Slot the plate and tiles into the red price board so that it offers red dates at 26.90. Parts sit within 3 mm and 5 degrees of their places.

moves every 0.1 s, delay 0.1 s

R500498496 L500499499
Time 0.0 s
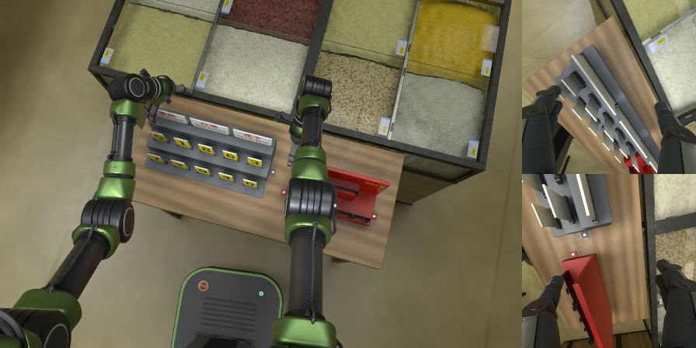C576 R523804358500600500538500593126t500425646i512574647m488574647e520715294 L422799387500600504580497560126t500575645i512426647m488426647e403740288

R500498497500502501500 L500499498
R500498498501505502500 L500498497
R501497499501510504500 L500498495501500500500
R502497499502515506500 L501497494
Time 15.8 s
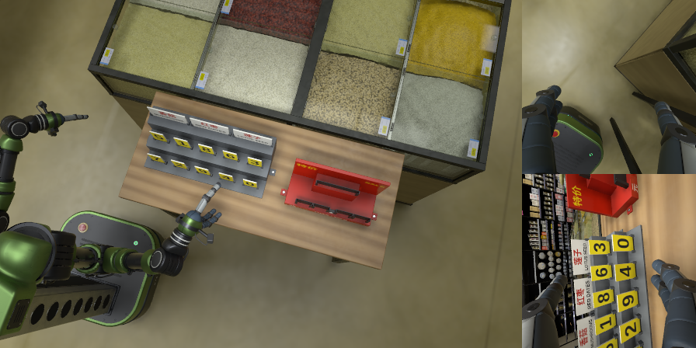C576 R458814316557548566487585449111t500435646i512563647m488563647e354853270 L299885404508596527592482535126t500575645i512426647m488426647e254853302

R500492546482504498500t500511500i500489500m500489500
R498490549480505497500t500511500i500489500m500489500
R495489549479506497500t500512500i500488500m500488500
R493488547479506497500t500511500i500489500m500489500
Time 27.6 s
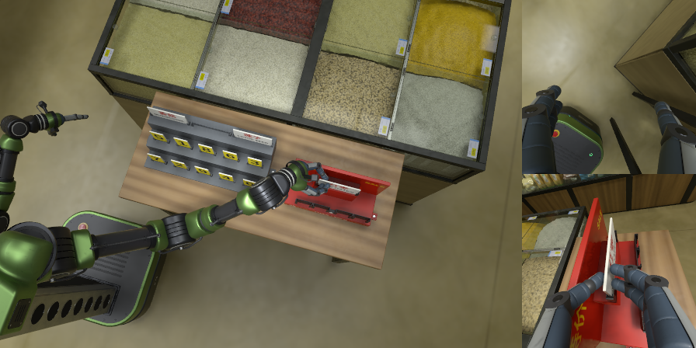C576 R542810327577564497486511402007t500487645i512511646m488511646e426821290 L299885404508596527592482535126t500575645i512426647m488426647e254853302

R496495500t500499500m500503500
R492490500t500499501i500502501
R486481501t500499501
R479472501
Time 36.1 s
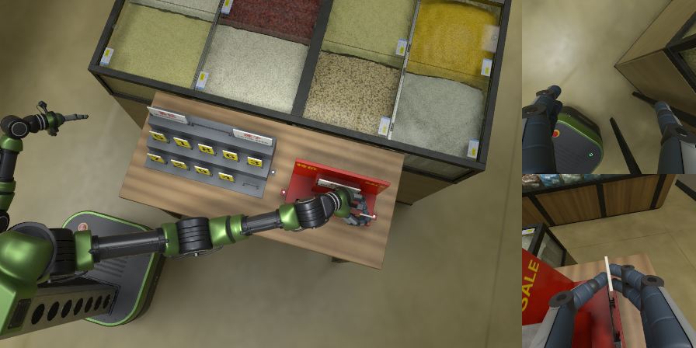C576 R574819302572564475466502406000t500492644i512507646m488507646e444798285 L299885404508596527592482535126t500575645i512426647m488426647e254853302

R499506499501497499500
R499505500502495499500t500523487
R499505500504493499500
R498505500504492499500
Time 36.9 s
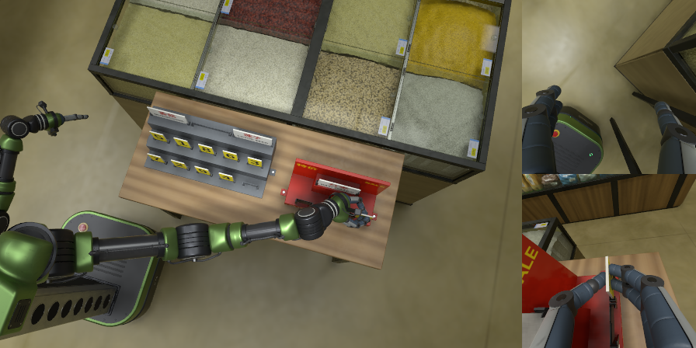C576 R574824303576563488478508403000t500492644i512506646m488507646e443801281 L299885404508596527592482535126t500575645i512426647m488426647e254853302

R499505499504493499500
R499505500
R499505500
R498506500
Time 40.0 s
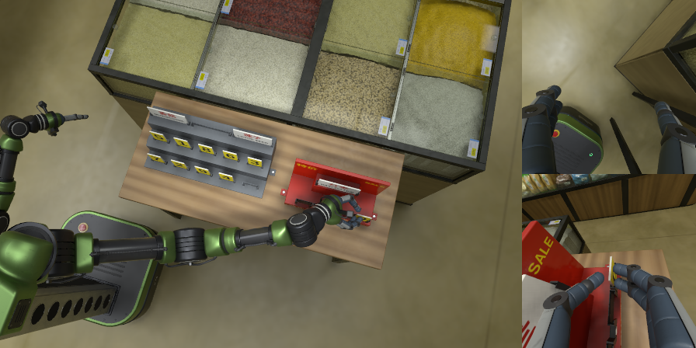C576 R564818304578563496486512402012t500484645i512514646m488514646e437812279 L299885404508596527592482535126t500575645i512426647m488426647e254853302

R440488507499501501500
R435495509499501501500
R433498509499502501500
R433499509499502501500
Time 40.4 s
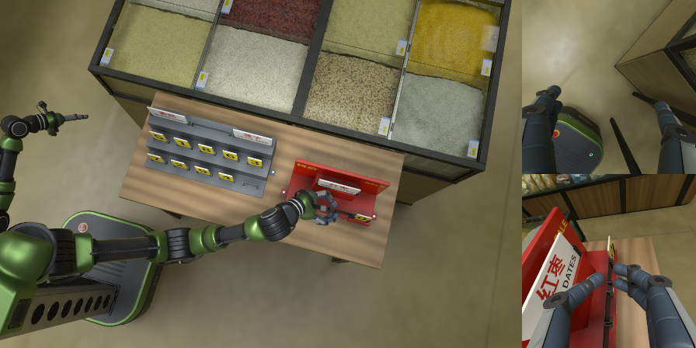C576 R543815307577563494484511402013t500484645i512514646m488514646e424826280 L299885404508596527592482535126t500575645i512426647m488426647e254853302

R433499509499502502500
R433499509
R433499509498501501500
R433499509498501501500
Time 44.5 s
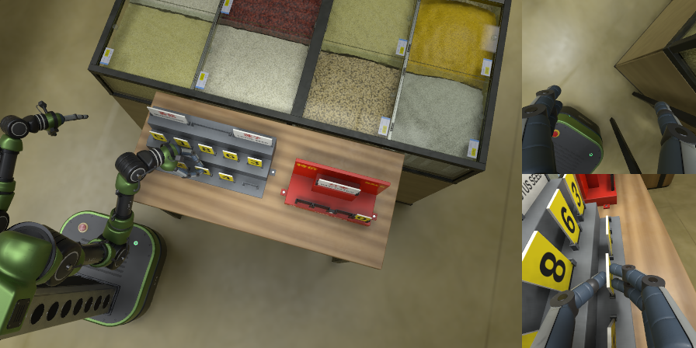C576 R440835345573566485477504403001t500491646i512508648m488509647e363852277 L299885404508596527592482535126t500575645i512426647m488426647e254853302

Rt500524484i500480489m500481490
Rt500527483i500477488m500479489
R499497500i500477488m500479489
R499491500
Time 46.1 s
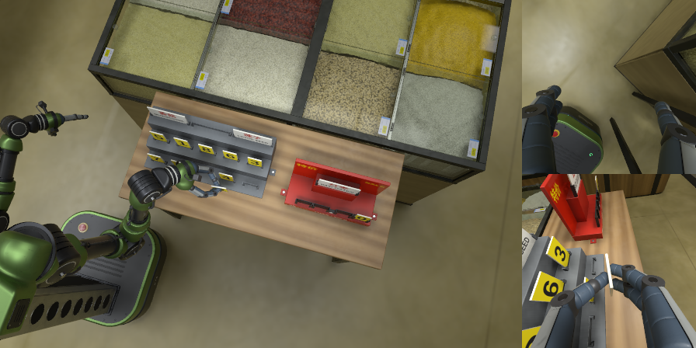C576 R462814322572567483474503404000t500493644i512508646m488508646e381849285 L299885404508596527592482535126t500575645i512426647m488426647e254853302

R559492474
R561494480500502499500
R562495485
R563497490500502499500
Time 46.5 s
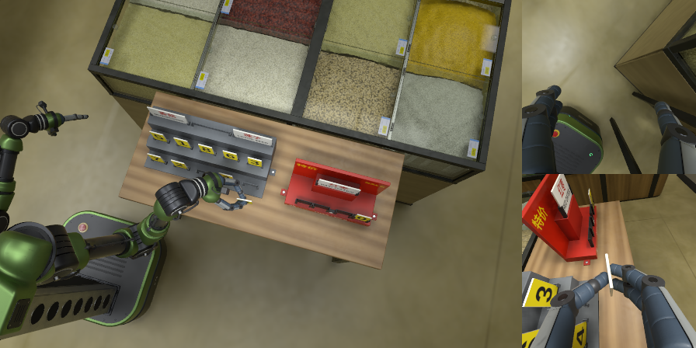C576 R480812313572567481472502404000t500493644i512508646m488508646e391846285 L299885404508596527592482535126t500575645i512426647m488426647e254853302

R564497493t500524486i500476487m500478489
R564498494500501500500
R564498495500501500500
R564497495
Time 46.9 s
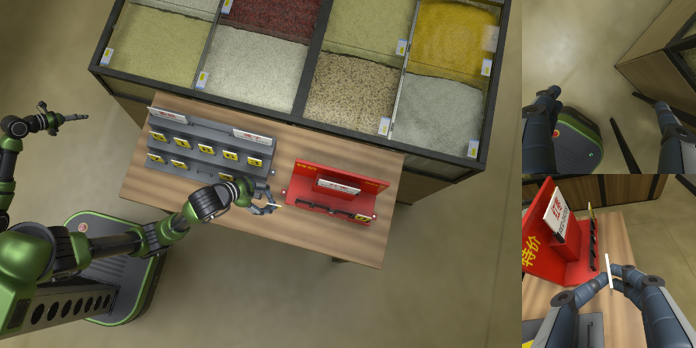C576 R506812310571567479470502405000t500493644i512508646m488508646e408837286 L299885404508596527592482535126t500575645i512426647m488426647e254853302

R564497496500501499500
R564497496500501499500
R564498496500501499500
R562500496
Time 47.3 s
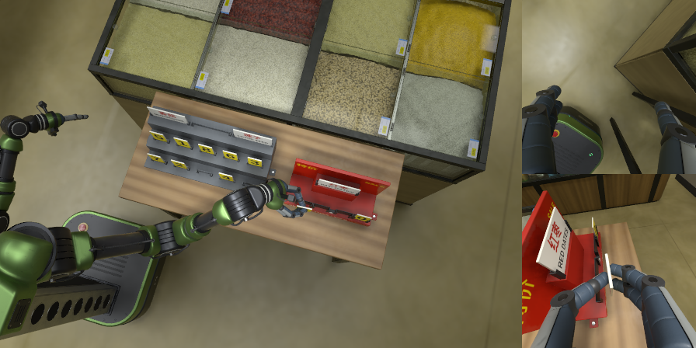C576 R530811308571567478468502405000t500493644i512508646m488508646e422827286 L299885404508596527592482535126t500575645i512426647m488426647e254853302

R559503497500501499500
R553509499
R546513500
R534514501
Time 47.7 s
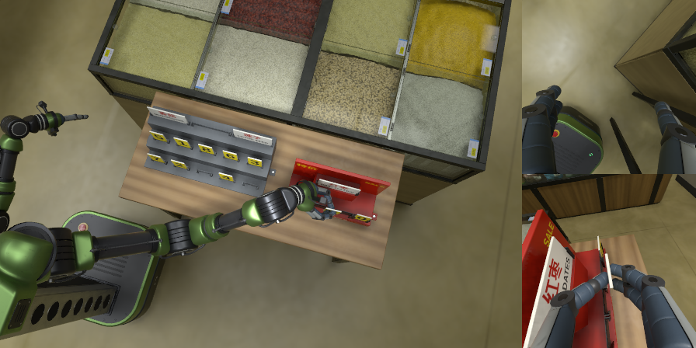C576 R548813306570567476467501406000t500493644i512508646m488508646e430818286 L299885404508596527592482535126t500575645i512426647m488426647e254853302

R523512502
R511507502
R504503501
hold
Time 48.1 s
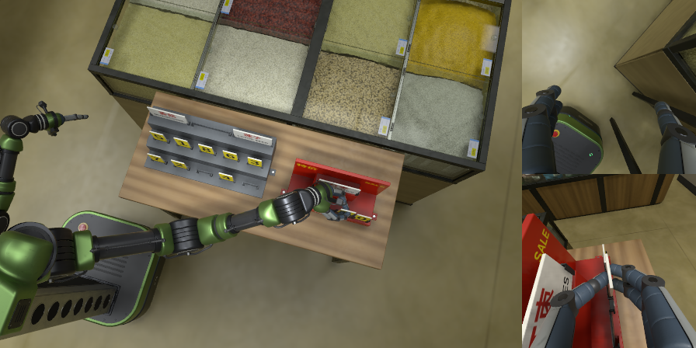C576 R559817306571567476467502406000t500493644i512508646m488508646e435812286 L299885404508596527592482535126t500575645i512426647m488426647e254853302

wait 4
R498498500
hold
hold
hold
R498499499
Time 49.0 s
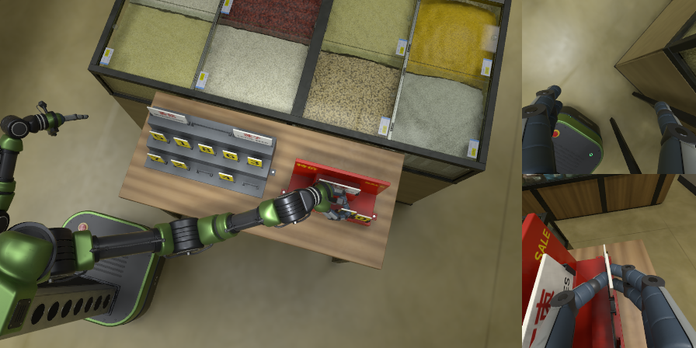C576 R559817307571566477467502406000t500493644i512508646m488508646e435812286 L299885404508596527592482535126t500575645i512426647m488426647e254853302

R498501499500501500500
R498502499500502500500t500523487m500478488
R498504500
R499505500501500500500
R499506500
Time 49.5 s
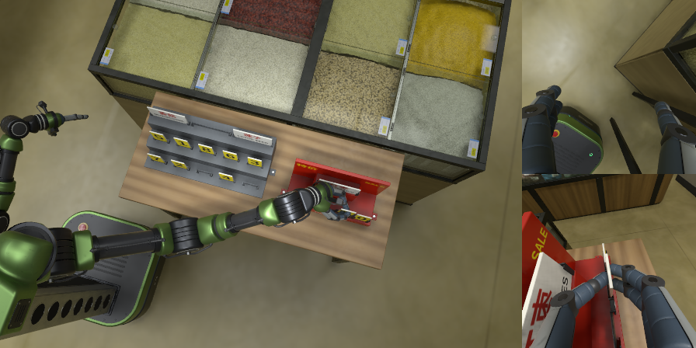C576 R559819306571567475466502406000t500493644i512507646m488508646e435813286 L299885404508596527592482535126t500575645i512426647m488426647e254853302

R499506499502497499500
R499505499503495499500
R499505499503493499500
R499505500504493498500
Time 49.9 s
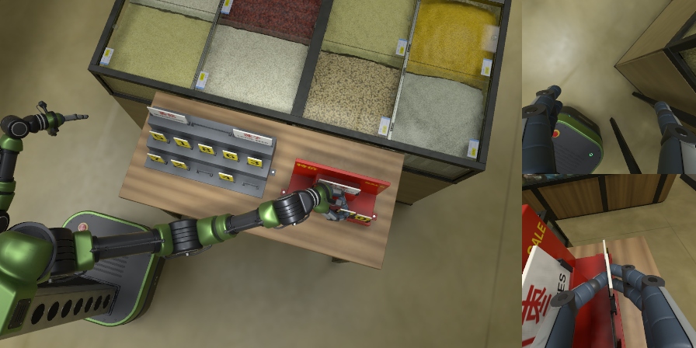C576 R559821307572567479469504405000t500493644i512507646m488508646e434814285 L299885404508596527592482535126t500575645i512426647m488426647e254853302

R499506500504492498500
R499506500504492498500
R499506500504492499500
R499506499504492499500
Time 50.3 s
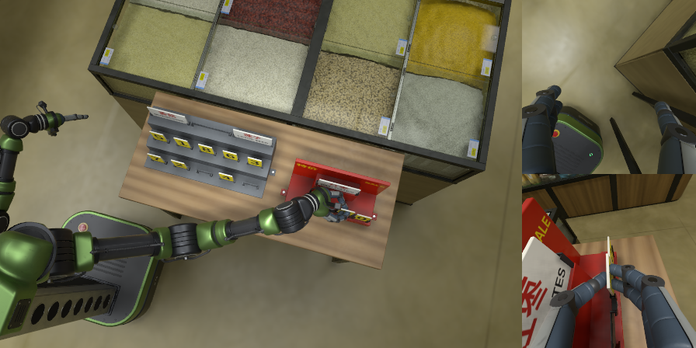C576 R559824307575566490479509403000t500493645i512507646m488508646e433816282 L299885404508596527592482535126t500575645i512426647m488426647e254853302

R499505499504494499500
R499505500
R499505500
R499506500
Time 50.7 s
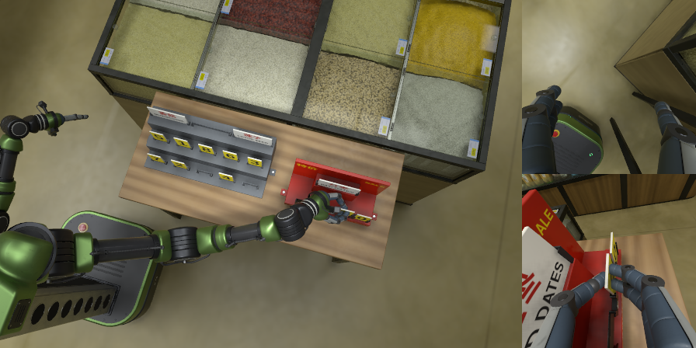C576 R559826307576565497485513402000t500492645i512507646m488508645e432817280 L299885404508596527592482535126t500575645i512426647m488426647e254853302

R499506500
R499506500
R499506500
R499506500
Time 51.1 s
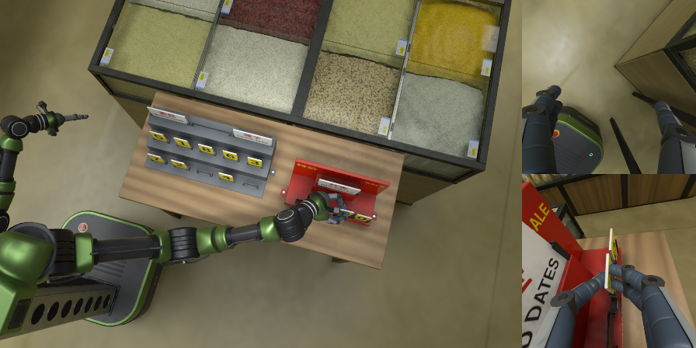C576 R559829307576565497485513402000t500492645i512507646m488508645e432818280 L299885404508596527592482535126t500575645i512426647m488426647e254853302

R499504500
R499502500
hold
hold
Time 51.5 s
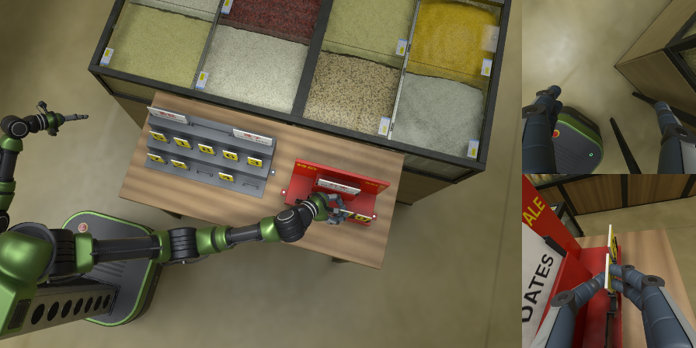C576 R559830307576565497485513402000t500492645i512507646m488508645e431818280 L299885404508596527592482535126t500575645i512426647m488426647e254853302

Rt500513494i500488494m500489495
Rt500501500i500499500m500499500
Rt500499500i500501500m500501500
Rt500498500i500503500m500503500
Rt500497499i500503499m500504499
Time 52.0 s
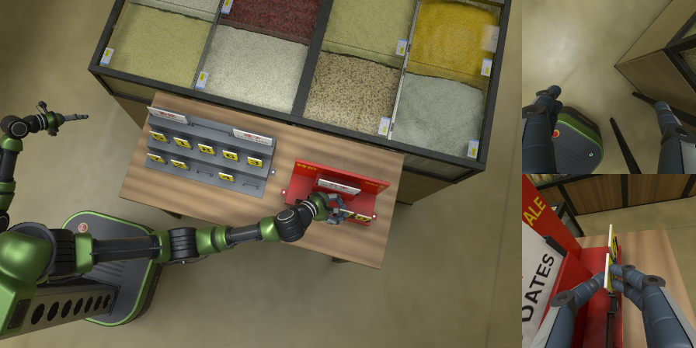C576 R559830307576565497485513402002t500490646i512509647m488509646e431818280 L299885404508596527592482535126t500575645i512426647m488426647e254853302

R499499499t500495499i500505500m500505500
Rt500495500m500505501
Rm500502501
R496494499
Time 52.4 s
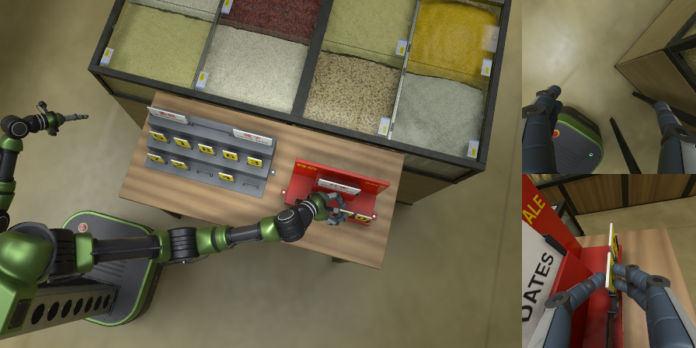C576 R559830307576565497485513402011t500485645i512513646m488514646e431818280 L299885404508596527592482535126t500575645i512426647m488426647e254853302

R492488500
R483479501
R472471501499500500500
R460467502499501500500
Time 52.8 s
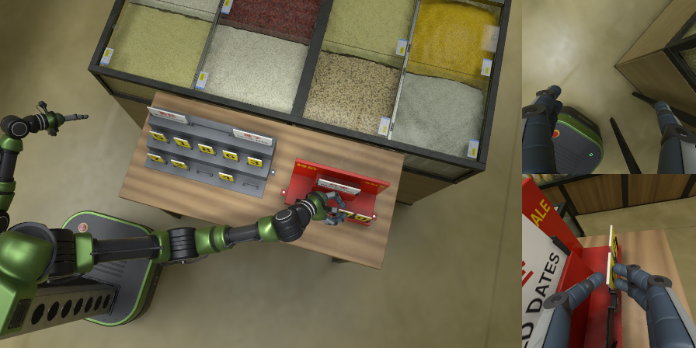C576 R556826308576565497485513402013t500484645i512514647m488514646e429821280 L299885404508596527592482535126t500575645i512426647m488426647e254853302

R449468504498502500500
R441473509498502501500
R438478515498502501500
R438485521498502501500
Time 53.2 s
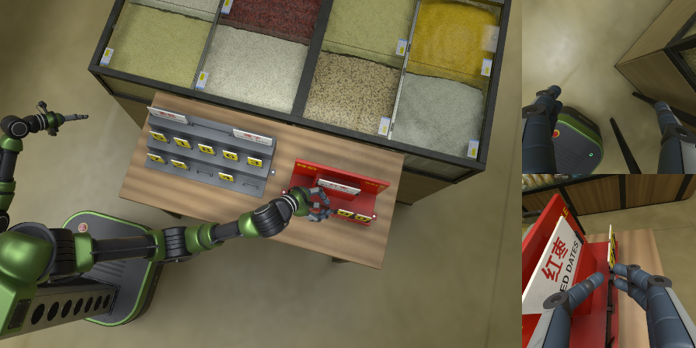C576 R541817309576565495484511402013t500484645i512514647m488514646e423827281 L299885404508596527592482535126t500575645i512426647m488426647e254853302

R439491528498502501500
R440496533498502501500
R441498536
R442500537498502500500
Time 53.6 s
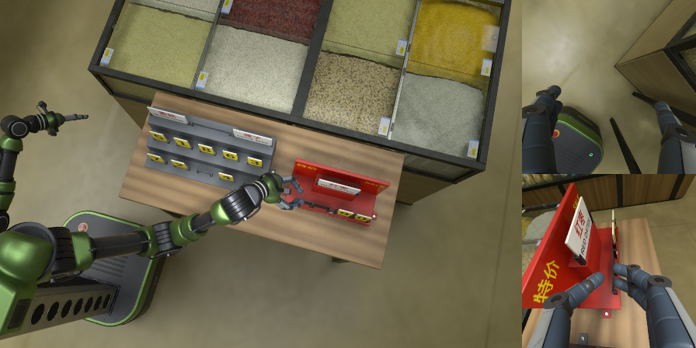C576 R520813319575566492481509402013t500484645i512514647m488514646e413834286 L299885404508596527592482535126t500575645i512426647m488426647e254853302

R443500537
R443500538498502501500
R443500537
R443500537499501501500
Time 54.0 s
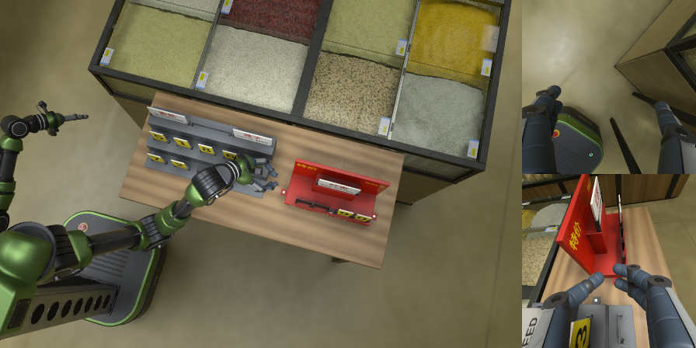C576 R497813334574566488479506402013t500484645i512514647m488514646e399840294 L299885404508596527592482535126t500575645i512426647m488426647e254853302

R443500537499501500500
R444500536499501500500
R448500534499502500500
R455506528
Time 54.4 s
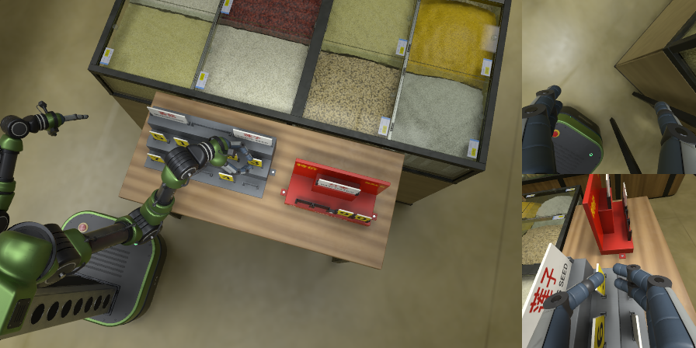C576 R478814347574566487478505403013t500484645i512514647m488514646e390843299 L299885404508596527592482535126t500575645i512426647m488426647e254853302

R464515521499501501500
R474521514
R484523507
R492518503
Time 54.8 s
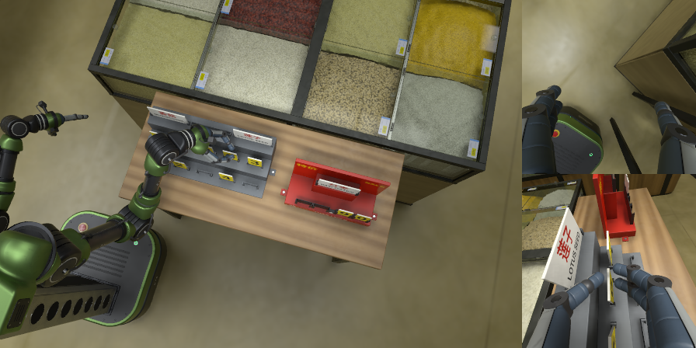C576 R466818354574566485477504403013t500484645i512514647m488514646e384844300 L299885404508596527592482535126t500575645i512426647m488426647e254853302

hold
hold
hold
R499500499
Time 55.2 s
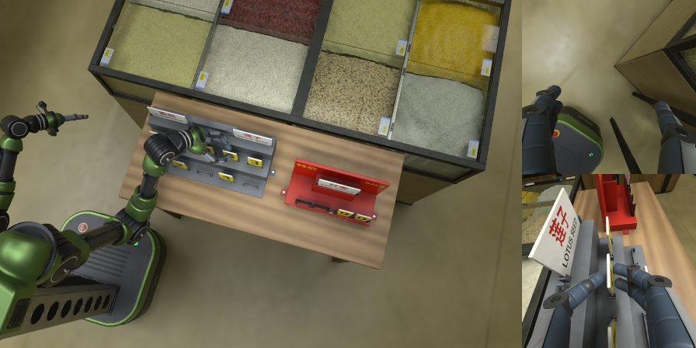C576 R465823355573566485477504403013t500484645i512514647m488514646e381846297 L299885404508596527592482535126t500575645i512426647m488426647e254853302

hold
Rt500505500i500495500m500496500
hold
Rt500505500i500495500m500496500
Rt500505500i500495500m500496500
Rt500505500i500495500m500496500
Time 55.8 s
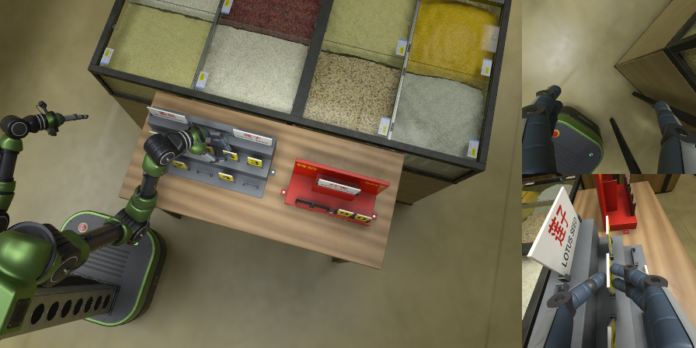C576 R464823355573566485477504403004t500489645i512509647m488511646e381846297 L299885404508596527592482535126t500575645i512426647m488426647e254853302

Rt500501500i500499500m500496500
Rt500505498i500495498m500497499
Rt500516491i500487493m500489494
Rt500526484i500479489m500481490
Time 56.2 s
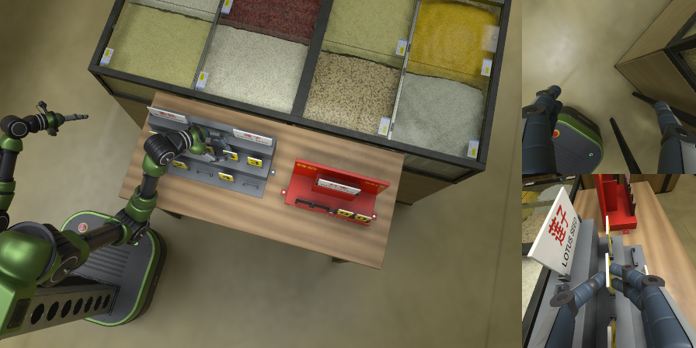C576 R464823355573566485477504403000t500491645i512508647m488508646e381846297 L299885404508596527592482535126t500575645i512426647m488426647e254853302

Rt500527483i500478488m500479489
R499494499i500478488
R499485499
R500475499
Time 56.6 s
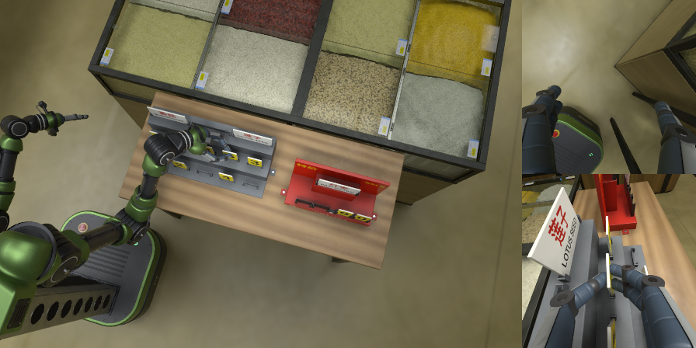C576 R464822355573566485477503403000t500493644i512507646m488508646e381846298 L299885404508596527592482535126t500575645i512426647m488426647e254853302

R501468498
R504468491
R510474482500501500500
R520481470
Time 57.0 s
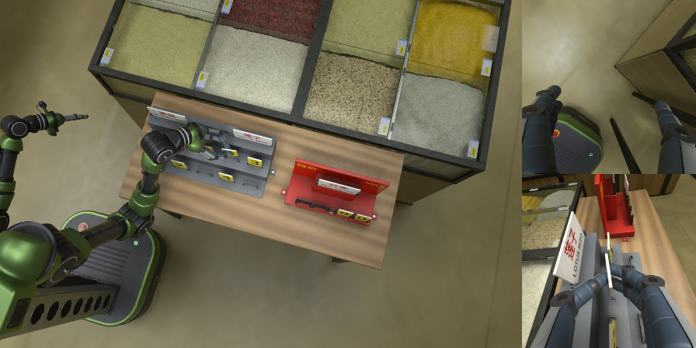C576 R465812354573566485477504403000t500493644i512507646m488508646e386843302 L299885404508596527592482535126t500575645i512426647m488426647e254853302

R530485460499502500500
R540488455499503500500
R547490455
R553494458500503500500
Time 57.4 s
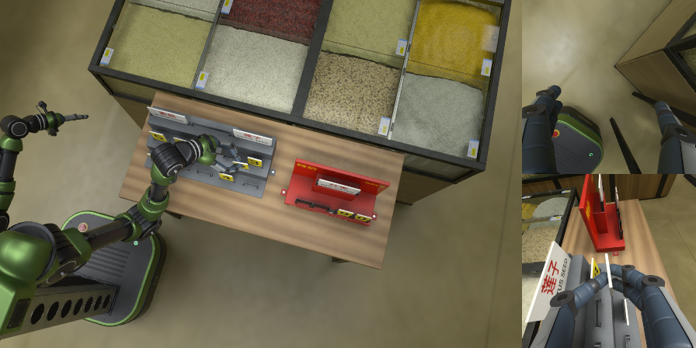C576 R479807338573566482474503403000t500493644i512507646m488508646e395840299 L299885404508596527592482535126t500575645i512426647m488426647e254853302

R557498463
R561502468500502500500
R562504471499502500500
R562505473500502499500
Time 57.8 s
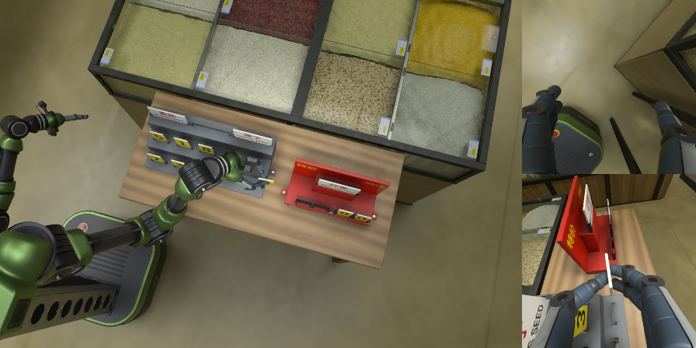C576 R497807328572567481472502404000t500493644i512507646m488508646e403838295 L299885404508596527592482535126t500575645i512426647m488426647e254853302

R562505474500502499500
R562506474500502499500
R562505475500502500500
R558508477500502500500
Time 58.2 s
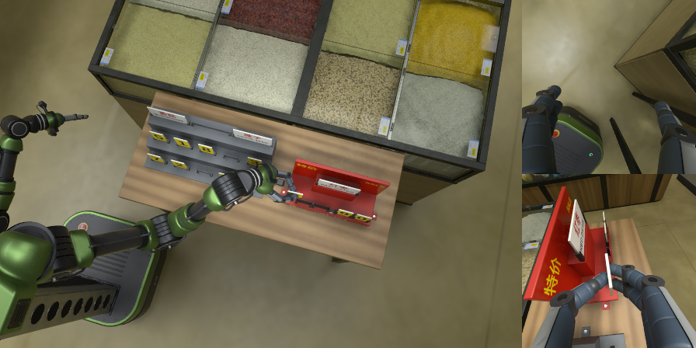C576 R522810317571567478469502405000t500493644i512507646m488508646e417830290 L299885404508596527592482535126t500575645i512426647m488426647e254853302

R552511482t500524486m500479489
R541516488500501499500
R527517494
R515514499
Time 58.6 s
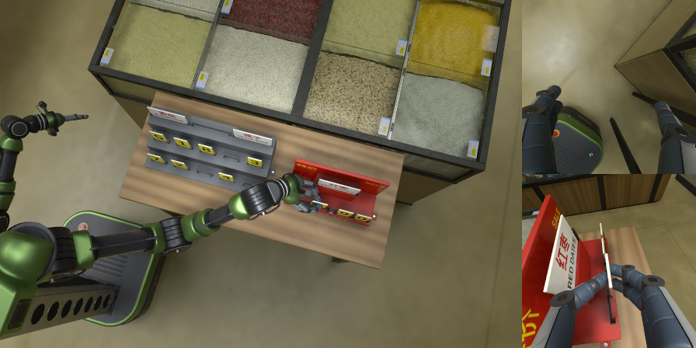C576 R538815311571567477467502406000t500493644i512507646m488508646e424825288 L299885404508596527592482535126t500575645i512426647m488426647e254853302

hold
hold
hold
hold
R499500499
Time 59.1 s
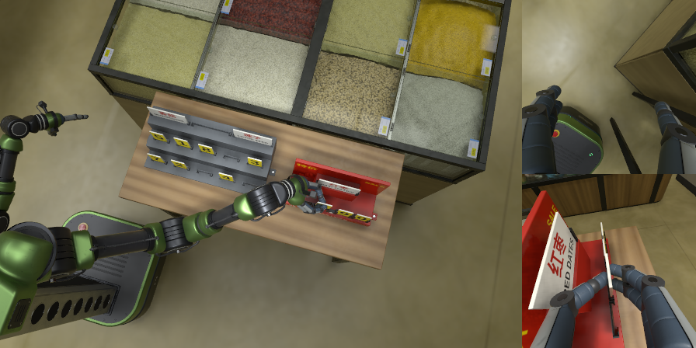C576 R540817312571566477467502406000t500493644i512507646m488508646e424825288 L299885404508596527592482535126t500575645i512426647m488426647e254853302

R498502499
R498504499501501499500
R498504499
R498505500
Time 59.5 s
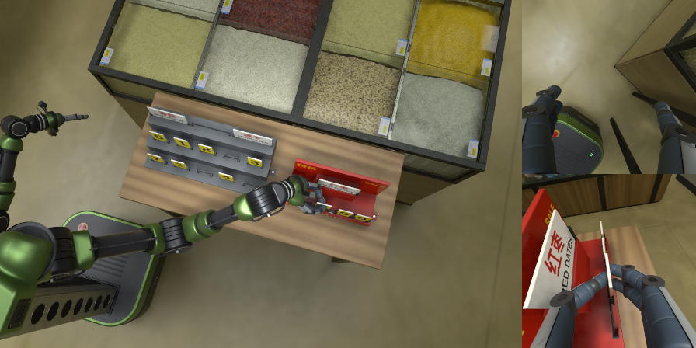C576 R540818311571566477467503406000t500493644i512507646m488508646e423826288 L299885404508596527592482535126t500575645i512426647m488426647e254853302

R499505500501499500500
R499506500501497499500
R499505499502495499500
R499505499503493499500
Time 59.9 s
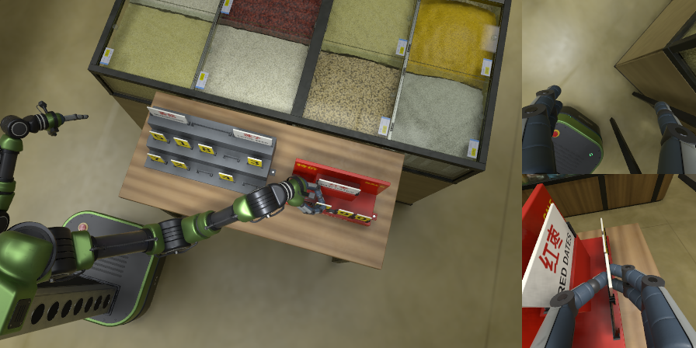C576 R540821312572566479469504405000t500493644i512507646m488508646e422827287 L299885404508596527592482535126t500575645i512426647m488426647e254853302

R499505499504493499500
R499506500504492498500
R499506500504492498500
R499506500504492499500
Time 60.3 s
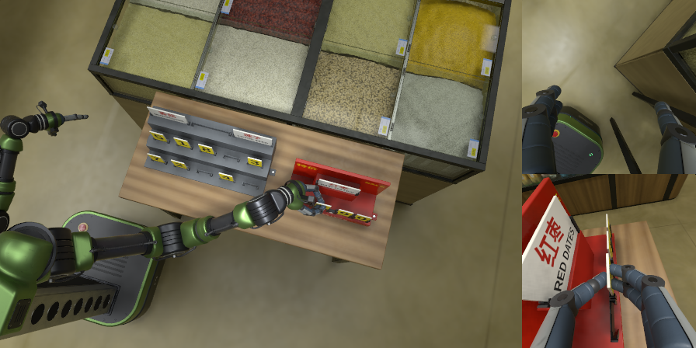C576 R540823312575565489478509403000t500493644i512507646m488508646e420829284 L299885404508596527592482535126t500575645i512426647m488426647e254853302

R499506500504493499500
R499505500503494499500
R499505499
R500505499
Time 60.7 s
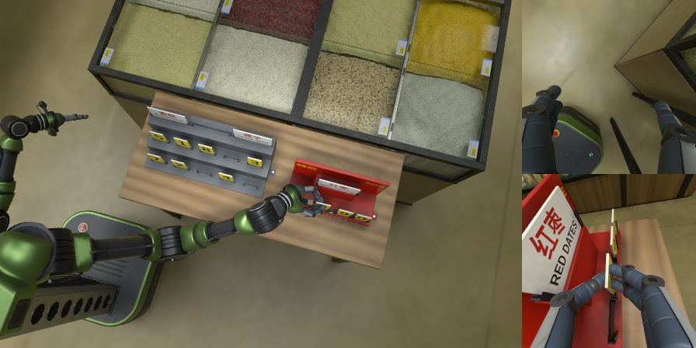C576 R540826312576565496485512402000t500492645i512507646m488507646e419830282 L299885404508596527592482535126t500575645i512426647m488426647e254853302

R499506500
R499506500
R499506500
R499506500
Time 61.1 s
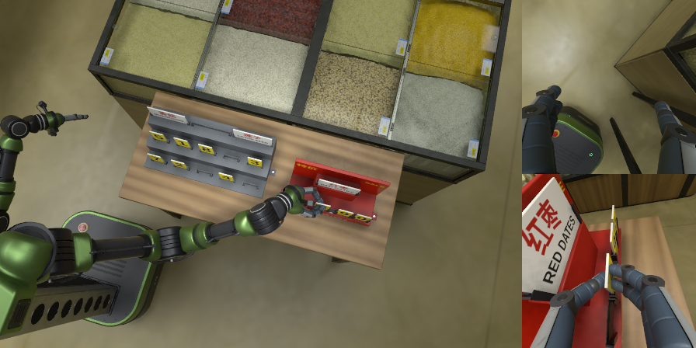C576 R540828312576565497485512402000t500492645i512507646m488507646e419831281 L299885404508596527592482535126t500575645i512426647m488426647e254853302

R499506500
R499505500
hold
hold
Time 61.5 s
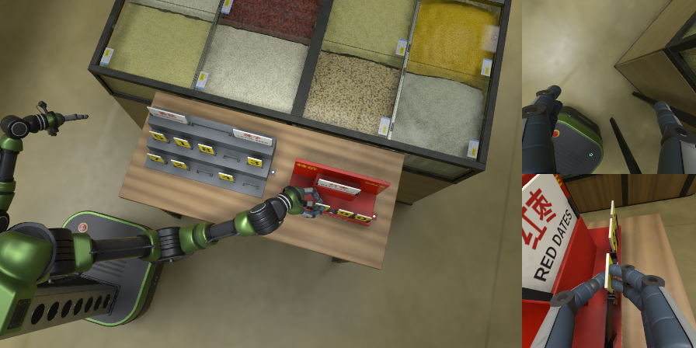C576 R540830312576565497485512402000t500492645i512507646m488507646e418831281 L299885404508596527592482535126t500575645i512426647m488426647e254853302

hold
Rt500513494i500488495m500489495
Rt500501500i500499500m500499500
Rt500499500i500501500m500501500
Rt500498499i500503500m500503500
R499500499t500497499i500504500m500504500
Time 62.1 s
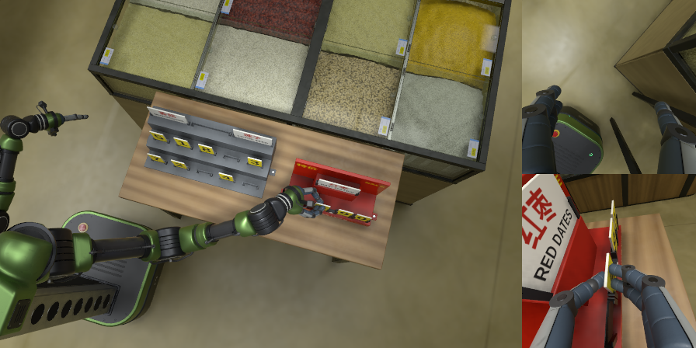C576 R540830313576565497485513402002t500490646i512509647m488509646e418831281 L299885404508596527592482535126t500575645i512426647m488426647e254853302

Rt500497500i500504500m500504500
Rt500497500
Ri500503500
R496494499t500498500
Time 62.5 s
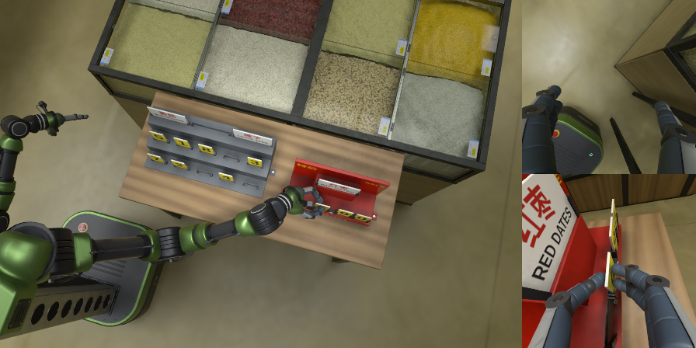C576 R540831313576565497486513402008t500487645i512512647m488513646e418832281 L299885404508596527592482535126t500575645i512426647m488426647e254853302

R492488500m500501500
R482482502
R469478505500501500500
R456482508499501500500
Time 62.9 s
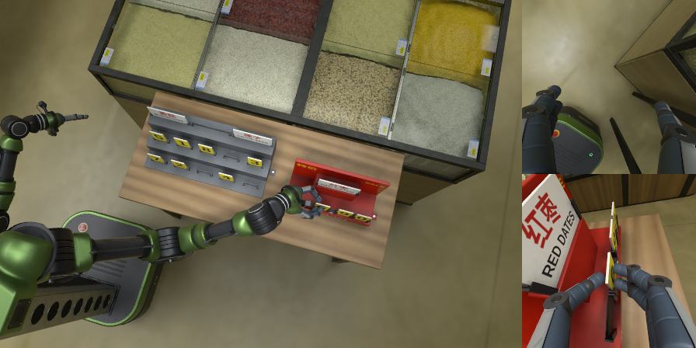C576 R537827313576565497486513402012t500485645i512514647m488514646e416833282 L299885404508596527592482535126t500575645i512426647m488426647e254853302

R446489511
R440495513499501501500
R436498514499502501500
R434500514498502501500
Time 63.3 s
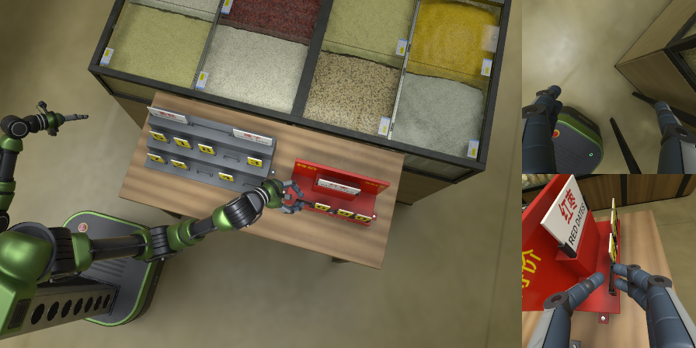C576 R518823317576565496484512402012t500485645i512514647m488514646e404840283 L299885404508596527592482535126t500575645i512426647m488426647e254853302

R433500515
R433500515498501501500
R433500515499502501500
R433500515499502501500
